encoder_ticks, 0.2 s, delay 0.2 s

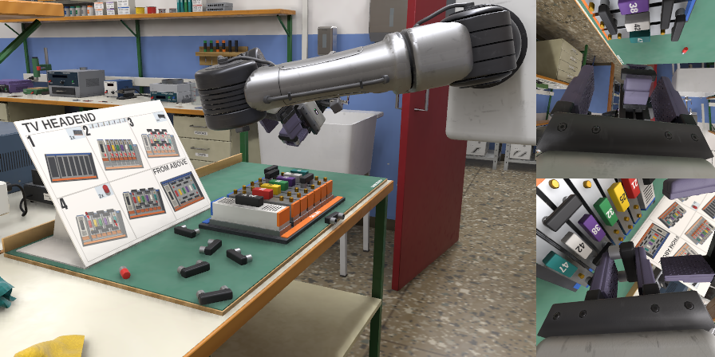R joints 71 47 -83 115 82 -41 -98, 492 -77 187, 21 71 -67, 22 63 74, 25. L joints 78 26 -81 98 103 -67 134, 488 -23 219, -19 -56 -81, 92 -38 4, 75. Torso joints 408. Base. Camera -74 1098 417, 46 -85 -25, -88 -47 -1
2855,2587,1099,3360,2981,1581,937,25,2930,2340,1131,3157,3217,1282,3567,75,408,0,0,2048

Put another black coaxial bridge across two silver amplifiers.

2837,2567,1098,3353,2978,1602,901,15,2895,2322,1128,3145,3193,1347,3646,75,408,0,0,2048
